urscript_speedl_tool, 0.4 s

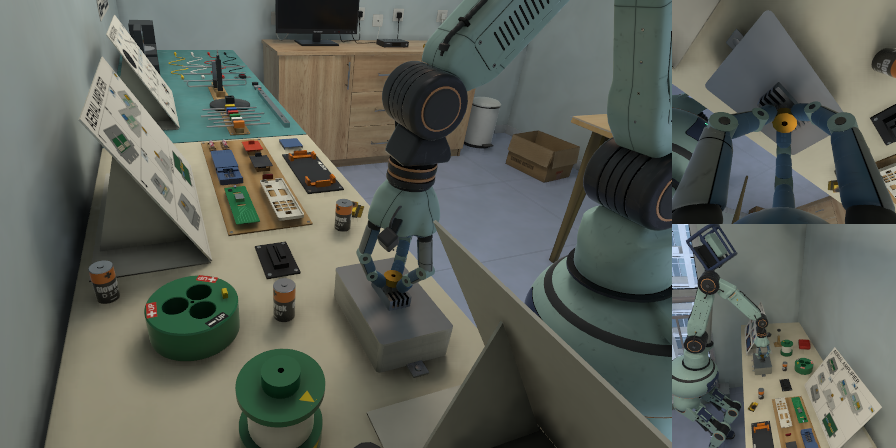R 105 380 501, 0 100 0, -64 -1 77, 19, tips 0 -17 146, 16 8 147, -15 8 146. Base. Camera 1287, 3 51 86, 100 -6 0

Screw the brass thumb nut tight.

speedl(in_tool([-0.001, 0.000, 0.000, 0.01, 0.00, 2.09]), a=5)
rq_move(247)
set_thumb([0.000, 0.000, 0.000])
set_index([0.001, 0.004, 0.003])
set_middle([0.001, 0.003, 0.000])
set_base([0.000, 0.000, 0.000])
